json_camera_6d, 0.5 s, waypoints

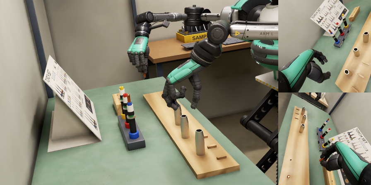R 21 -95 1380, 14 93 33, -40 36 -85, 2, tips 15 38 124, 24 55 126, 6 54 125, -10 42 60, -22 40 54. L 124 32 912, 13 94 31, 94 -2 -34, 34, tips 15 -22 124, 24 -71 125, 6 -71 125, -10 -40 66, -21 -39 59. Base. Camera 519, -12 -94 -32
{"right": {"position": [0.021, -0.095, 1.380], "rotation": [0.908, 0.015, -0.419, -0.396, 0.356, -0.846], "gripper": 0.002, "thumb": [0.015, 0.038, 0.124], "index": [0.024, 0.055, 0.126], "middle": [0.006, 0.054, 0.125], "ring": [-0.010, 0.042, 0.060], "little": [-0.022, 0.040, 0.054]}, "left": {"position": [0.124, 0.032, 0.912], "rotation": [0.311, -0.339, 0.888, 0.942, -0.015, -0.336], "gripper": 0.034, "thumb": [0.015, -0.022, 0.124], "index": [0.024, -0.071, 0.125], "middle": [0.006, -0.071, 0.125], "ring": [-0.010, -0.040, 0.066], "little": [-0.021, -0.039, 0.059]}, "base": [0.000, 0.000, 0.000]}

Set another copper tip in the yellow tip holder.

{"right": {"position": [-0.049, -0.087, 1.278], "rotation": [0.985, -0.089, -0.146, -0.108, 0.336, -0.936], "gripper": 0.001, "thumb": [0.017, 0.043, 0.123], "index": [0.023, 0.051, 0.124], "middle": [0.006, 0.051, 0.124], "ring": [-0.011, 0.042, 0.058], "little": [-0.021, 0.040, 0.054]}, "left": {"position": [0.124, 0.032, 0.912], "rotation": [0.311, -0.340, 0.888, 0.942, -0.015, -0.336], "gripper": 0.034, "thumb": [0.015, -0.022, 0.124], "index": [0.024, -0.072, 0.125], "middle": [0.006, -0.071, 0.125], "ring": [-0.010, -0.041, 0.065], "little": [-0.022, -0.039, 0.059]}, "base": [0.000, 0.000, 0.000]}
